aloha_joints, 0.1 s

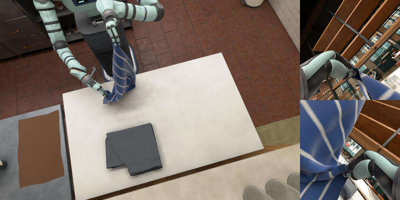R joints 40 12 -16 82 41 -40 2, 649 -44 1007, 55 34 -76, 65 40 65, 0, tips 13 32 105, 18 42 105, 4 40 105. L joints 72 40 -38 119 29 -110 95, 563 112 1320, 86 9 -50, -50 -5 -87, 0, tips 14 -36 105, 18 -42 106, 3 -37 104. Torso joints 306. Base. Camera 1026 160 1943, -28 4 -96, 26 97 -4
[1.254, 0.698, -0.662, 2.077, 0.502, -1.916, 1.665, 0.00, 0.014, -0.036, 0.105, 0.018, -0.042, 0.106, 0.003, -0.037, 0.104, 0.695, 0.208, -0.275, 1.429, 0.723, -0.692, 0.043, 0.00, 0.013, 0.032, 0.105, 0.018, 0.042, 0.105, 0.004, 0.040, 0.105, 0.306, 0.000, 0.000, 0.000]

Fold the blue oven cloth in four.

[1.254, 0.698, -0.662, 2.077, 0.502, -1.916, 1.666, 0.00, 0.017, -0.069, 0.085, 0.015, -0.018, 0.092, 0.004, -0.028, 0.098, 0.695, 0.208, -0.275, 1.430, 0.722, -0.692, 0.044, 0.00, 0.014, 0.042, 0.100, 0.017, 0.041, 0.103, 0.003, 0.045, 0.104, 0.306, 0.000, 0.000, 0.000]
